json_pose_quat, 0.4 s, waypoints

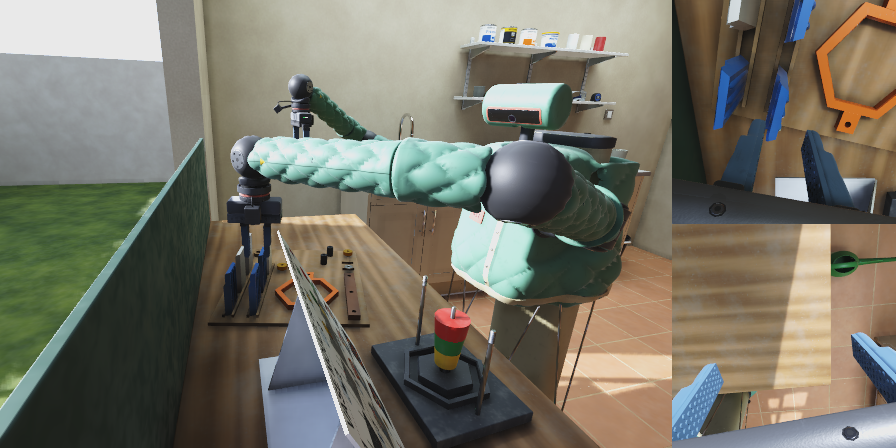R 569 -559 1174, 0 0 -100, 0 -100 0, 110. L 854 22 1018, 0 0 -100, -94 34 0, 32. Camera 992 785 1344, -37 -87 -32, -92 38 3
{"right": {"position": [0.569, -0.559, 1.174], "rotation": [0.000, -1.000, 0.000, 0.002], "gripper": 0.110}, "left": {"position": [0.854, 0.022, 1.018], "rotation": [0.001, 0.575, -0.818, 0.000], "gripper": 0.032}}

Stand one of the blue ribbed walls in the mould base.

{"right": {"position": [0.568, -0.558, 1.175], "rotation": [0.000, -1.000, 0.001, 0.001]}, "left": {"position": [0.858, 0.018, 1.015], "rotation": [0.000, 0.568, -0.823, 0.002]}}
